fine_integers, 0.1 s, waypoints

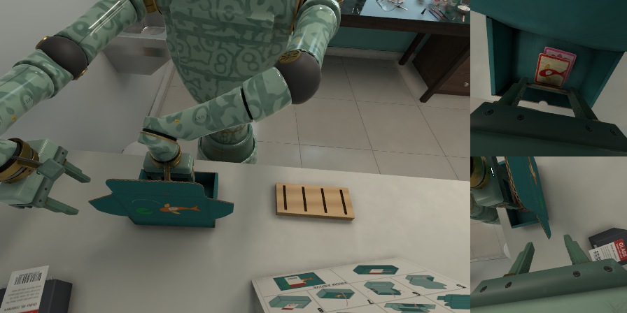R 611 -186 228, -12 21 -97, 98 18 -8, 60. L 475 -46 92, 0 -1 -100, 18 -98 1, 80. Base. Camera 759 158 682, -57 -8 -82, -21 98 5
61093,-18560,22772,-18695,-22315,-1325,5953,47536,-4571,9202,31224,2874,-46,7950,0,0,0

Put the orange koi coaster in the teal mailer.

61170,-18471,22807,-18683,-22300,-1392,5953,49949,-4156,6977,31218,2878,59,7556,-4,-15,-5
